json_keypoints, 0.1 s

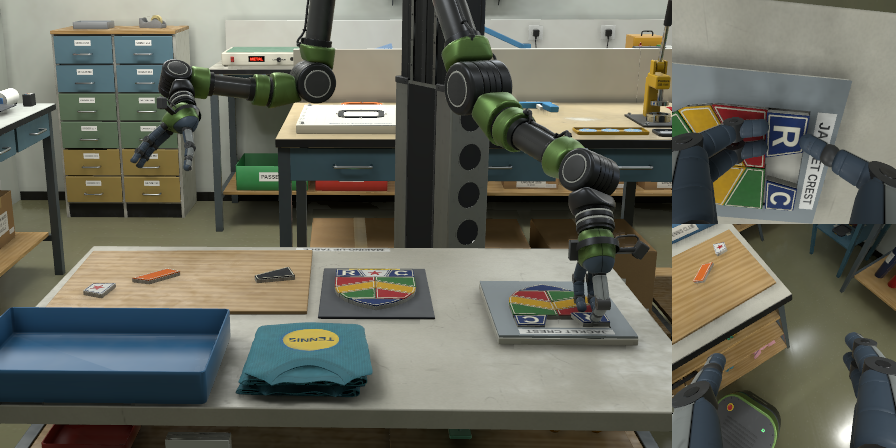R 542 -150 998, 54 36 -76, 52 -85 -2, 126, tips 0 -75 146, 12 74 147, -12 74 147. L 131 814 876, -3 -1 -100, 50 87 -2, 30, tips 0 24 128, 12 -23 131, -12 -23 131. Base. Camera 1155 1859 1435, -45 -85 -27, -88 47 0
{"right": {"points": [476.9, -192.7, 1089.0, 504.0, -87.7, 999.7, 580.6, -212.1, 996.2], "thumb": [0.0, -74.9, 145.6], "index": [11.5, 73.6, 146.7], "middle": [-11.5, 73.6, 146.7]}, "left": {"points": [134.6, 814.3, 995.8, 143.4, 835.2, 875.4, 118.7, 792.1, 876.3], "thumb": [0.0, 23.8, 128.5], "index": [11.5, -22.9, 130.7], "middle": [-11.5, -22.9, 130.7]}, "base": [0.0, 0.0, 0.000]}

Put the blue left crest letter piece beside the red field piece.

{"right": {"points": [476.9, -192.7, 1089.0, 504.0, -87.6, 999.7, 580.6, -212.0, 996.2]}, "left": {"points": [137.1, 820.4, 993.4, 139.5, 829.7, 872.5, 122.1, 799.6, 874.9], "thumb": [0.0, 19.1, 126.2], "index": [11.5, -19.5, 129.3], "middle": [-11.5, -19.5, 129.3]}}
